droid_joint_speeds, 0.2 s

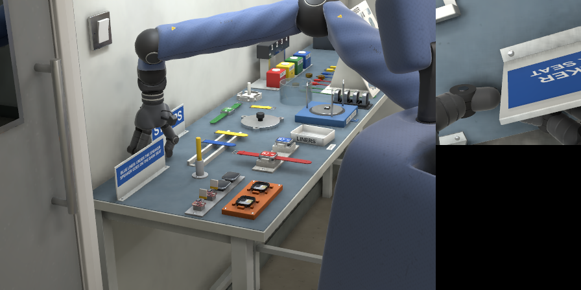R joints 116 2 -119 68 -72 33 55, 912 88 6, 2 2 -100, -17 98 2, 15, tips 0 -20 159, 15 18 160, -15 17 160. Torso joints 445. Base. Camera -744 993 768, 77 -52 -36, -57 -82 -3

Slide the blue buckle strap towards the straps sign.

[-0.04, 0.14, 0.10, 0.06, -0.08, -0.15, 0.50, 0.91, 0.000, 0.000, 0.000, 0.000, 0.000, 0.000, 0.000, 0.000, 0.000, 0.000, 0.000, 0.000, 0.00]
